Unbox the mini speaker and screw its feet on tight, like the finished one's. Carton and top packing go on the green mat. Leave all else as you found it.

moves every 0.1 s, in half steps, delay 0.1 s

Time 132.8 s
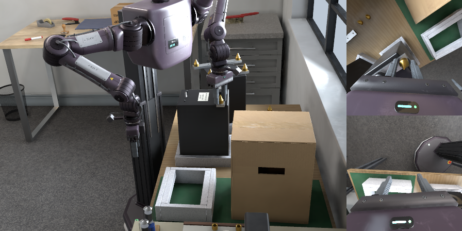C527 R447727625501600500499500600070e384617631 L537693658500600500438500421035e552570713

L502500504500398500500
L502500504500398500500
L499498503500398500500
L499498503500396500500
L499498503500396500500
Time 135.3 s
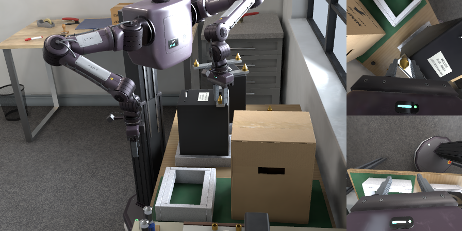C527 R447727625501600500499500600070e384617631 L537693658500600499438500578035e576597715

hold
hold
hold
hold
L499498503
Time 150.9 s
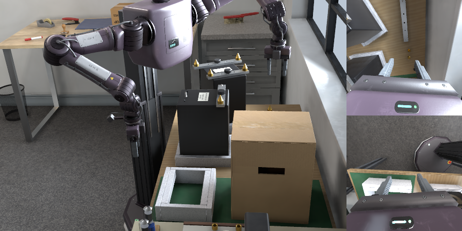C527 R447727625500600500499500600070e382617633 L606687708500600497594499465058e586595778

B463499455
B456499447
B457498448
B466498459
B481499477
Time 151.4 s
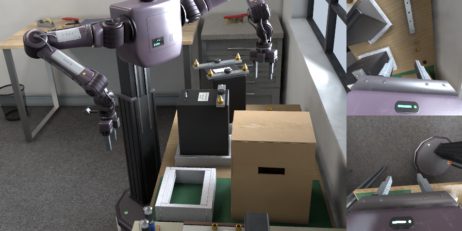C527 R412727644501600500517500599070e350617663 L583686699501600497586498449058e577595770

hold
hold
hold
hold
hold
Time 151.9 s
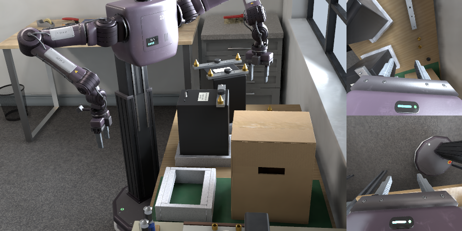C527 R411727645500600500519500598070e349617665 L584688696499600498585499447058e577595769

hold
hold
hold
hold
hold
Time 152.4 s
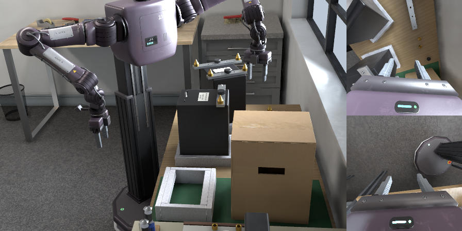C527 R410727646501600500519500598070e349617665 L582687697500600497585499447058e577595769

R498504504 L498502504
R496516505e500518497 L496514505e500518497
R497532502e500536497 L498532504e500534497
R500540500e502542496 L500542503e500542497
R500538500e500540497 L500538500e500540497
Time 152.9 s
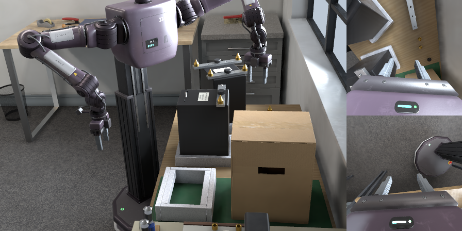C527 R409733646501600500519500598070e349623664 L582693697500600497585499447058e577601769

R498526501e498532501 L500526500e499530498
R500510503e499518498
hold
hold
hold
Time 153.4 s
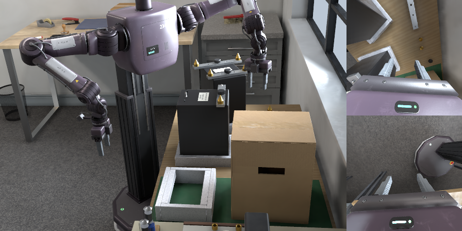C527 R410737646501600500519500598070e349627665 L582697697500600497585499447058e577605769

hold
L506488511497500500500
L513480520494500499500
R498498504 L526498538494496499500
L536526555496494498500
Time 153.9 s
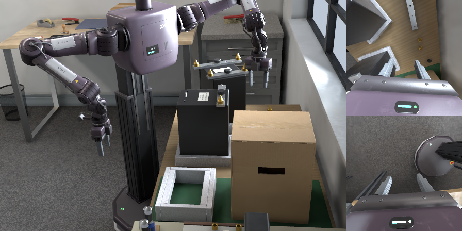C527 R410737646501600500519500598070e349627665 L584695699500600495585497447058e576607776

L542542559497494500500
L543548558500494500500e500544540
L542552556503490500500e500540530
L538554554504488499500e500538523
L535554554504488499500e499532518
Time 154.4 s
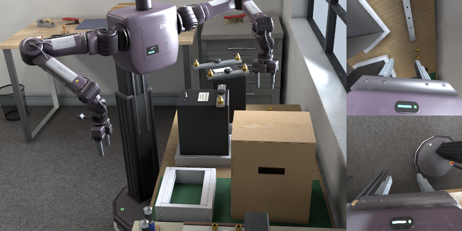C527 R410737646501600500519500598070e349627665 L596708715501600495589497454058e576618787

L534556552506486501500e501536512
L535560546504484502500e502532506
L534566545503482500500e501526504
L531568542503480500500e503528500
L529572538503478500500e505530494
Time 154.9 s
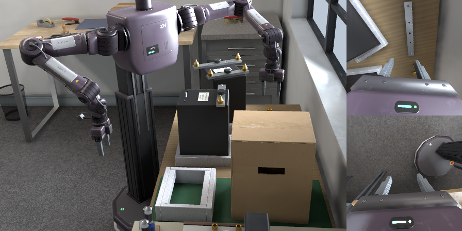C527 R410737646501600500519500598070e349627665 L606725728500600499595500468058e576626789

L528580534502478499500
L526584531500480500500
L522582526500486500500
L518578521499492498500
L512568516499498498500e505534476
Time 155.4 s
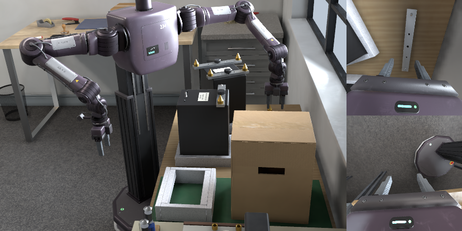C527 R410737646501600500519500598070e349628665 L613747736499600500599501485058e578634783

L510554513499504498500
L506540508
L501528504499504498500
L500516503
L500508503
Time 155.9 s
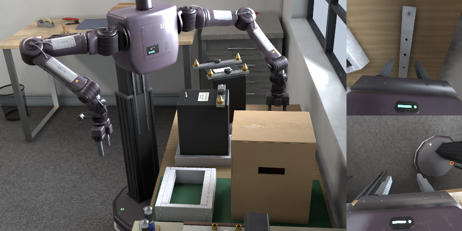C527 R410737646501600500519500598070e349627665 L615760739500600500598500482058e579639779

L498502501500500500500
hold
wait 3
L499498498
hold
hold
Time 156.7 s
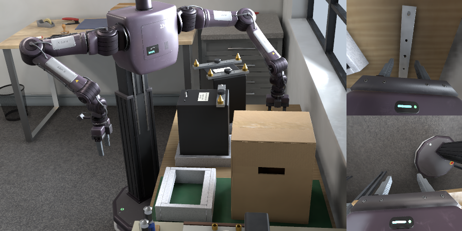C527 R410737646501600500519500598070e349627665 L615761738500600500598500482058e579639779

L497498500
hold
hold
L501504504500500500488
L500514507
L502524509
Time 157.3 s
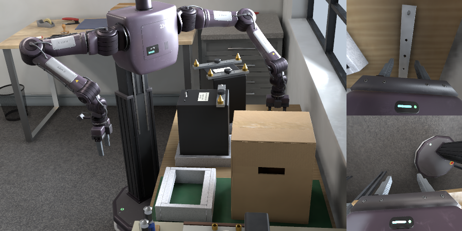C527 R410737646501600500519500598070e349627665 L615762739500600500598500482058e579640778

L502528509502498499500
L499528506
L498526504
L500520503
L497514500
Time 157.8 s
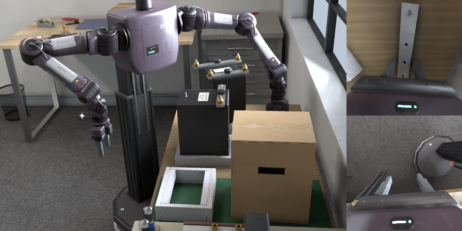C527 R410737646501600500519500598070e349627665 L616770740500600500599500483046e579644774

L498506501
hold
L500498500
L500498500500500500460
L498498501500500500460
L498498501500500500460
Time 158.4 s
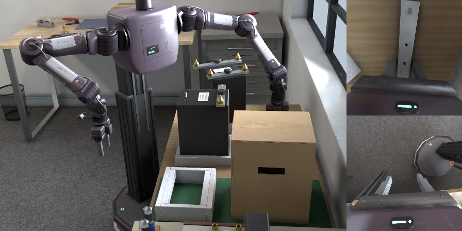C527 R410737646501600500519500598070e349627665 L616771740500600501599500483046e578645774

hold
L498498501500500500466
hold
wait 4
L497472500
L496442498
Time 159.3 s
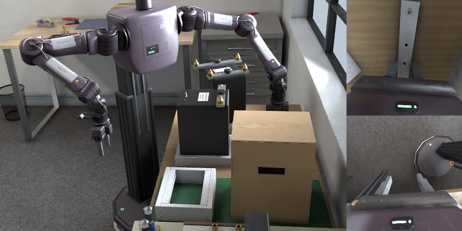C527 R410737646500600500519500598070e349627665 L616769740500600501599500483034e579644775

L485424484500502500500
L470418470500504500500
L460420457500506500500
L455424454500508500500
L453426450498508501500
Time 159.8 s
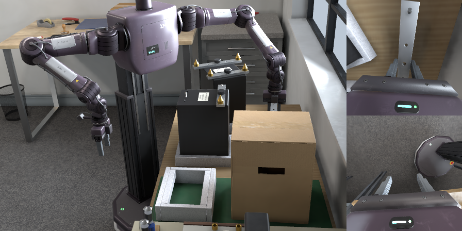C527 R410737647500600500519500598070e349627665 L608748731500600501598500479034e578634783

L453426450498506501500
L454426455500506500500
L454424455500508500500e502476493
Re504496492 L451424454498506501500e503476488
L449426456498506501500e503476488
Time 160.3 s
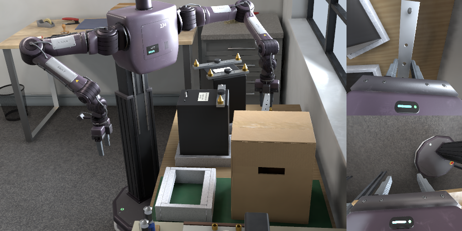C527 R410737646501600500519500598070e349626664 L595728718500600499596500473034e578628784

L449426458500506500500
L449424458497506500500
L448424461497506500500e503474480
L447424462498506501500e502456473
L444424465498504501500e500444473
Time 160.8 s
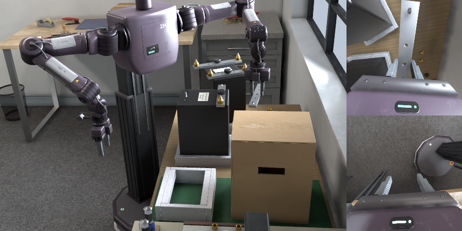C527 R410737646501600500519500598070e349627665 L581708707500600498594499467034e579621779

L442426469498504501500e496442475
L438428474e492442473
L432432476e490438473
L427438480e486440468
L422444483501498502500e480436467
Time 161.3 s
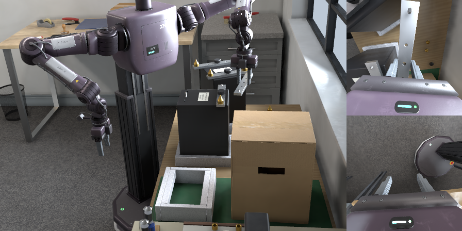C527 R410737646501600500519500598070e349627665 L563689699500600497594499466034e576604772

L416452485501496502500e481446464
L412460489503494500500e479448458
L409472489503492500500e477450452
L408482487503490500500e478460447
L404490485501490502500e480472440
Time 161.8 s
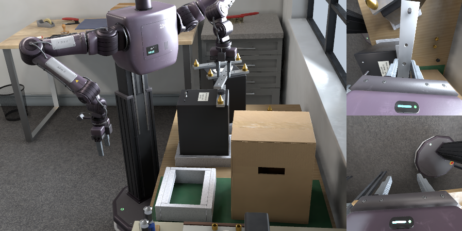C527 R409737646501600500519500598070e349627664 L539680695500600500596500472034e570590760

L402496483500490500500
L401502482500490500500
L402506479498490501500
L408510477498492501500
L416512478500492503500e465496424
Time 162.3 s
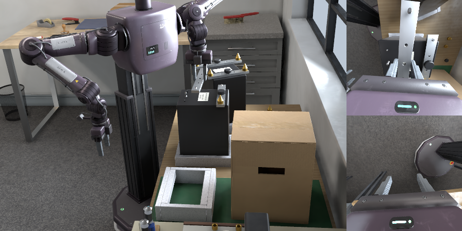C527 R409737646501600500519500598070e349627664 L513681690501600500598499481034e562586739

L434516482500494503500e467500437
L452518486498496501500
L468518491498496501500
L482516496
L492512499
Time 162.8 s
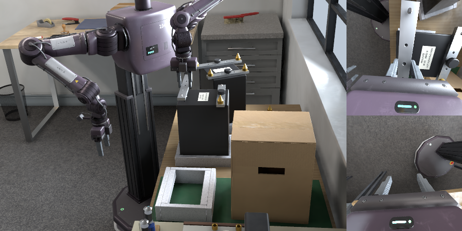C527 R409737646501600500519500598070e349626664 L500687685500600500599500486034e556588726

L498506501
hold
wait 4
L501498504
L502498506
hold
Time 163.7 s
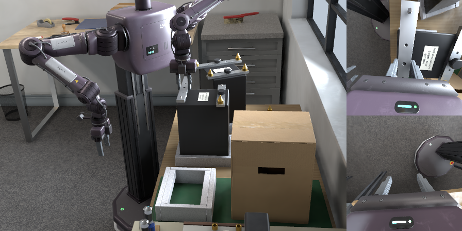C527 R409737646501600500519500598070e349626664 L500688685500600500599500486034e556588725

hold
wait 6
L501500502500498500500
L504502499
L507508500500498500500
L506512501
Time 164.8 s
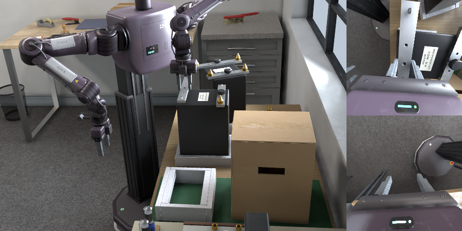C527 R409737646501600500519500598070e349626664 L501689685500600500599500487034e556589725

L503514500
L501516502
L500518503
L498518504
L500514503
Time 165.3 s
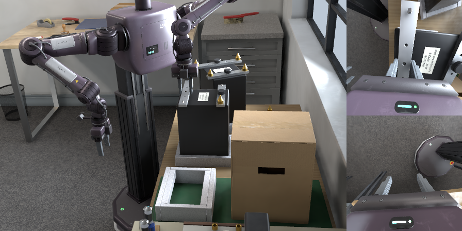C527 R409737646501600500519500598070e349626664 L501694685500600500599500487034e557592722

L502510503
hold
hold
L500498503499498498500
hold
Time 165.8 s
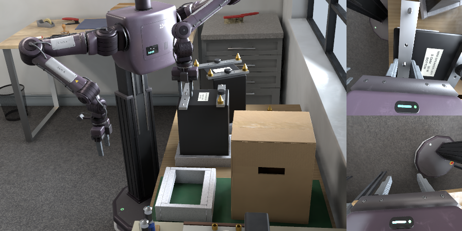C527 R409737646501600500519500598070e349626664 L501696685500600500599500487034e557593721

hold
L500498503500500500512
hold
hold
hold
hold
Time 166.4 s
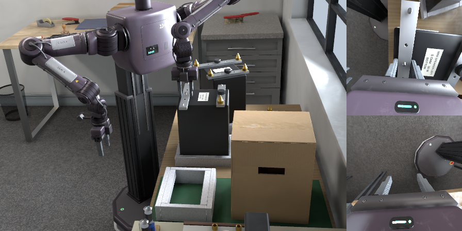C527 R409737646501600500519500598070e349626664 L501696685500600500599500488046e556592721

hold
L502496503
L508476504500498500500
L521452504500492500504
L548448507500482500500e522476559
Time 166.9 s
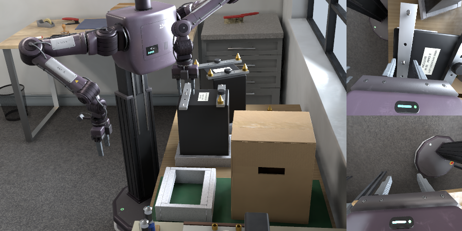C527 R409737646501600500519500598070e349626664 L503691685501600500600499490046e558590725

L575454506500474500500e533484573
L590462507500468500500e535494574
L595472506500466500500e532500569
L595480503500468500500
L595486503500468500500
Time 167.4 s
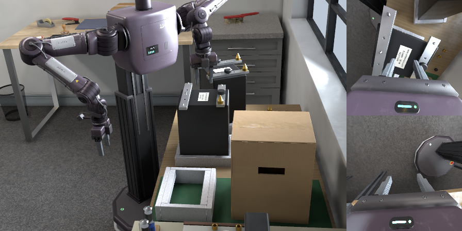C527 R410737646501600500519500598070e349627664 L527682686500600500598500519050e566589745

L595492503499468498500
L596500505499468498500
L596510505502466499500
L595522503502466499500e512516519
L590534500499466498500
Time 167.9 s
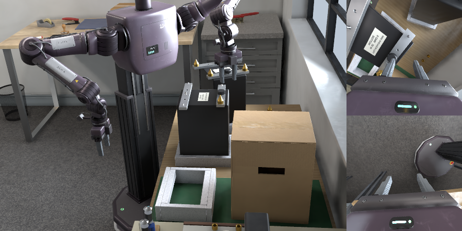C527 R409737646501600500519500598070e349627665 L553683686500600501587500549050e571594755

L583544500499468498500
L578554504500468500500
L575560503499466498500
L570566503499466498500
L564572502499468498500
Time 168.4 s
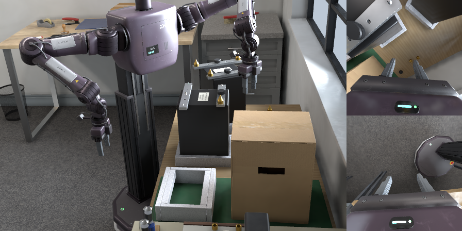C527 R410737646501600500519500598070e349627665 L575699686500600500567500574050e576603755

L560576503499468498500e516552488
L557576502499468498500e515556486
L555578503500468500500e513562488
L554580505500466500500e510562483
L552580506499466498500e504552479
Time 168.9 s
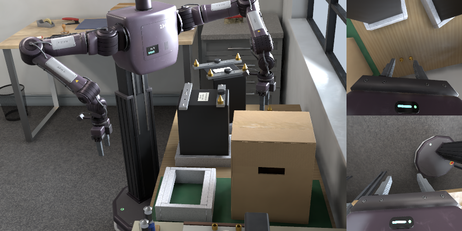C527 R410737646501600500519500598070e349626665 L591721686500600501541500591050e579619752

L551580504499466498500
L551582504499466498500
L551586504499466498500
L546582505499468498500
L542576506499470498500
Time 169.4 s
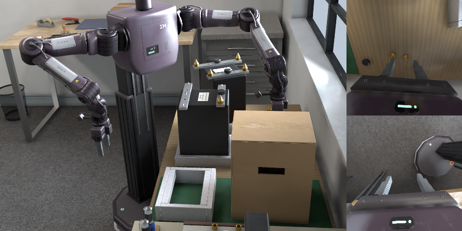C527 R410737646501600500519500598070e349627665 L605744687500600501510499600050e578634744

L535566504499476498500
L526556505500482500500
L517542502500486500500
L510530503499492498500
L504518502499496498500
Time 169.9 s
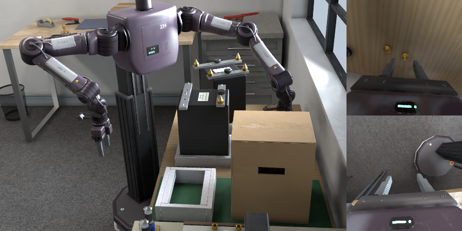C527 R410737646501600500519500598070e349627665 L612759688500600501493499600050e574646737

L501508502
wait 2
L500498503
hold
L500500503500500500488
L498508504
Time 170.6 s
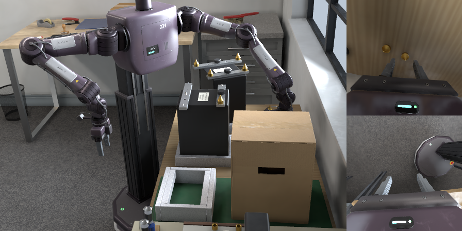C527 R410737646501600500519500598070e349627665 L613760688500600500492500600050e574647736

L496516505
L495526504
L496532505498500501500
L496532505
L500528503
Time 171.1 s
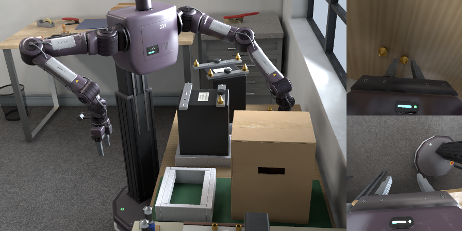C527 R410737646501600500519500598070e349627665 L612768688500600500492500600038e571652734

L498522501
L498514501
L500506503
hold
hold
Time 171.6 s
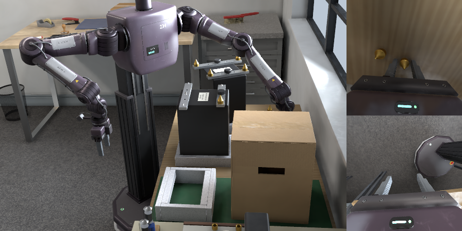C527 R410737646501600500519500598070e349627665 L612771688500600500492500600038e569656731

L498496501500500500462
hold
hold
hold
hold
hold
